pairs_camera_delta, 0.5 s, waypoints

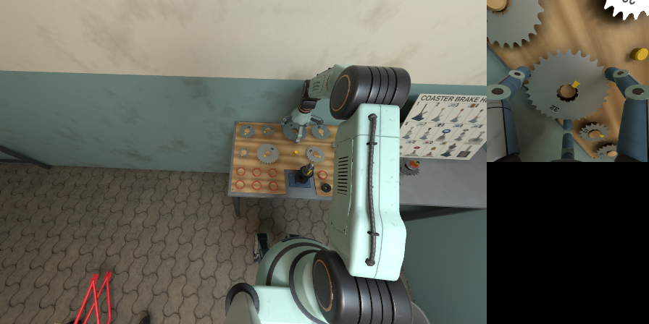R 275 -169 863, 0 46 89, -88 42 -21, 124, tips 0 -72 147, 60 35 147, -60 34 147. Base. Camera 1509, 0 -46 -89

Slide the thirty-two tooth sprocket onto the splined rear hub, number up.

position x=+0 y=-36 z=-99 rotation rx=-0.2 ry=+2.9 rz=+5.4 grip=-15 thumb thumb_x=+0 thumb_y=+8 thumb_z=+2 index index_x=-12 index_y=-7 index_z=+2 middle middle_x=+11 middle_y=-5 middle_z=+2 | base forward=+0 left=+0 turn_left=+0.0
